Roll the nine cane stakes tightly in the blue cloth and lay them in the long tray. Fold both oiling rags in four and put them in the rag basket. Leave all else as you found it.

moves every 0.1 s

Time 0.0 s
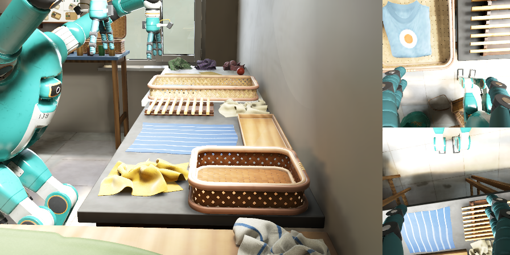C516 R425534609500600501516500599126t500425646i512574647m488574647e406490539 L460549703500600500484500401126t500575645i512426647m488426647e411507756

hold
B501499500
B502495501
B504490503
B507485504
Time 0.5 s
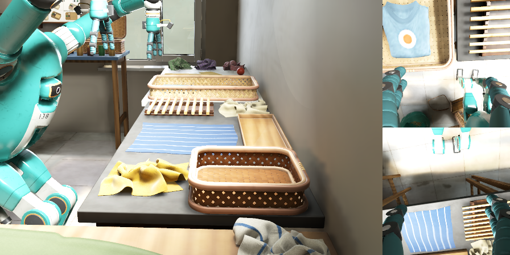C516 R426534608500600500516500599126t500425646i512574647m488574647e407490537 L461549702500600500485500401126t500575645i512426647m488426647e411507754

B509481505
B511477506
B513474506
B514471507
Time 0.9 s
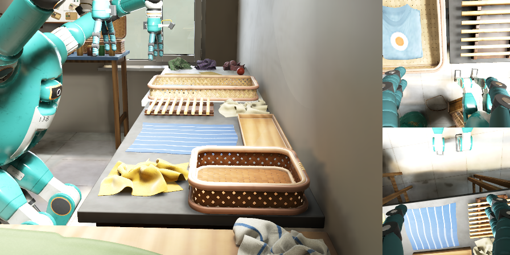C516 R430534599500600500514500599126t500425646i512574647m488574647e411490528 L463549694500600500486500401126t500575645i512426647m488426647e412507745

B515468508
B517466509
B517465509
B518463510
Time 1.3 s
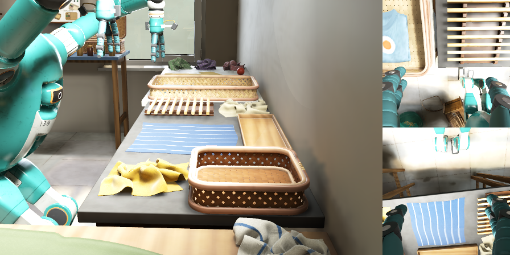C516 R435534585499600500511500599126t500425646i512574647m488574647e419490514 L466549681500600500489500401126t500575645i512426647m488426647e414507731

B518463510
B517464509
B517465509
B516467509
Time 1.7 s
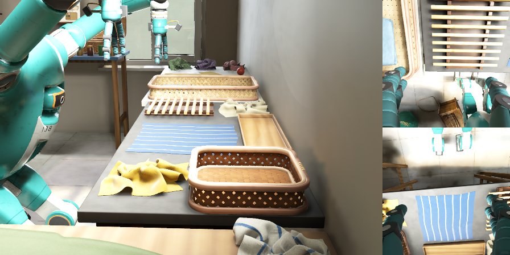C516 R442534571499600500508500600126t500425646i512574647m488574647e428490499 L470549667500600500492500400126t500575645i512426647m488426647e417507716

B515469508
B513472507
B512475506
B510479505
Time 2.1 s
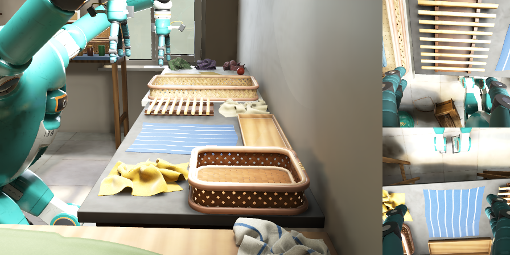C516 R448534560499600500506500600126t500425646i512574647m488574647e435490488 L473549657500600500494500400126t500575645i512426647m488426647e419507705

B508483505
B506487504
B504492502
hold
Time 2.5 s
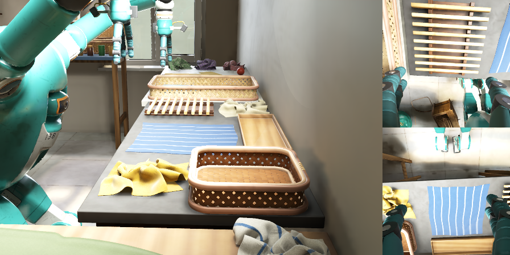C516 R450534555499600501505499600126t500425646i512574647m488574647e438490483 L475549652500600500495500400126t500575645i512426647m488426647e420507699

hold
hold
hold
hold
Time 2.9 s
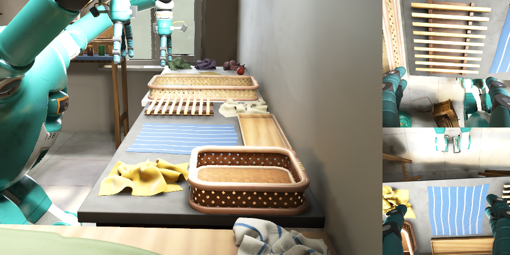C516 R450534555499600500505500600126t500425646i512574647m488574647e438490483 L475549652500600500495500400126t500575645i512426647m488426647e420507699

hold
hold
L499501500500498500500t500499500i500501500m500501500
L499502500500496500500t500496500i500504500m500504500
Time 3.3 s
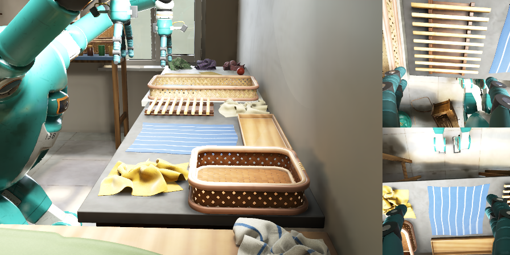C516 R450534555499600500505500600126t500425646i512574647m488574647e438490483 L475549652500600500496500400126t500575645i512426647m488426647e420507699

L499504500500494500500t500494503i500505502m500505502
L498506500500492500500t500497500i500503500m500503500
L497507500500491500500t500496501i500503501m500503501
L497507500500490500500t500488502i500510502m500510502
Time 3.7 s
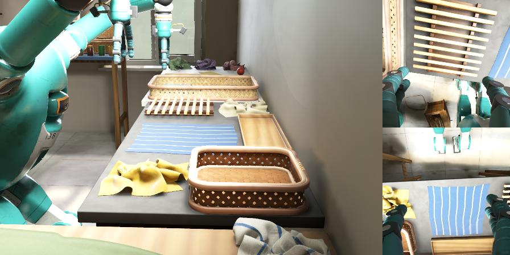C516 R450534555499600500505500600126t500425646i512574647m488574647e438490483 L474552652499600500508500400121t500570647i512431647m488431647e419508700

L497507500500489500500t500498499i500503499m500503499
L497507500500490500500t500500498
L497507500500490500500t500502498i500500498m500500498
L497507500500489500500t500499499i500502499m500502499
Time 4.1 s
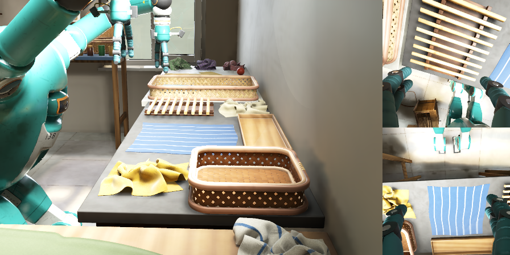C516 R450534555499600500505500600126t500425646i512574647m488574647e438490483 L472555652499600500524500403113t500566646i512435647m488435647e418509701

L497507499500489500500t500496500i500504500m500504500
L497507500500490500500t500496500i500505500m500505500
L497507500500490500500t500496500i500505500m500505500
L497507500500490500500t500493500i500505500m500505500
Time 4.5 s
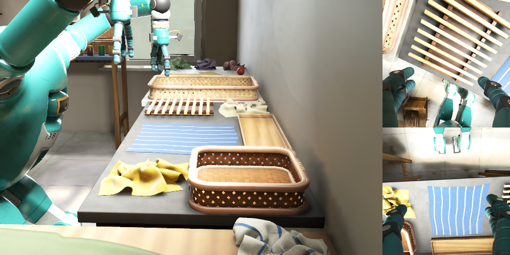C516 R450534555499600500505500600126t500425646i512574647m488574647e438490483 L471558652499600500539500408104t500562646i512441647m488441647e417510702

L497507500500490500500t500498500i500505500m500505500
L497507500500490500500t500495500i500505500m500505500
L497507500500489500500t500496500i500505500m500505500
L497507500500489500500t500494500i500505500m500505500
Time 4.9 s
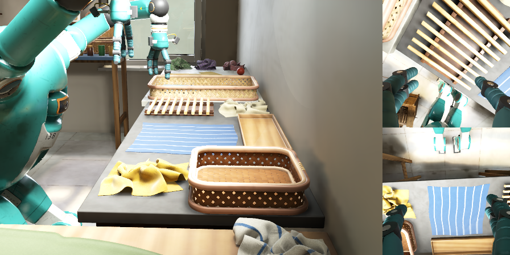C516 R450534555499600500505500600126t500425646i512574647m488574647e438490483 L470561652499600500553500415092t500556646i512446647m488446647e416511703

L497507500500490500500t500493500i500505500m500505500
L497507499500490500500i500505500m500505500
L497507499500490500500t500494499i500505500m500505500
L497507500500490500500i500505500m500505500
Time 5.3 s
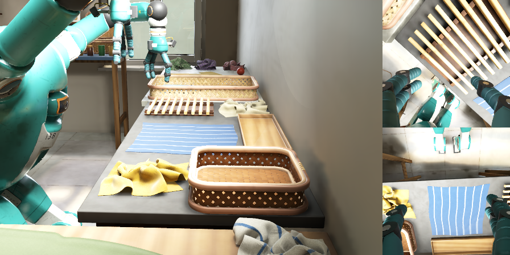C516 R450534555499600500505500600126t500425646i512574647m488574647e438490483 L468564652500600500566500425080t500549646i512452647m488452647e416512703

L498508500500490500500t500499500i500505500m500505500
L498508500500489499500t500496500i500505500m500505500
L497507500500489499500t500498500i500505500m500505500
L496507500500490500500t500494500i500505500m500505500
